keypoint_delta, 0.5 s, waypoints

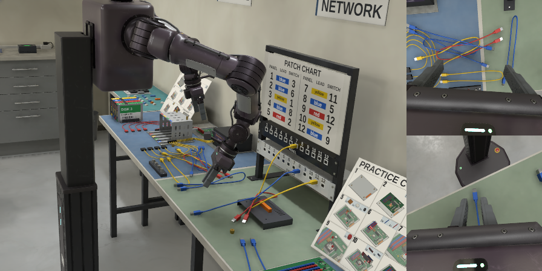R 41 677 1537, -49 87 -4, -7 0 100, 23. L 10 547 1951, 24 97 6, 25 0 -97, 110. Base. Camera 805, 1 31 95, 100 -4 0

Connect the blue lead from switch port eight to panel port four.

R472563502526511496520511495 L500500500 B500500500
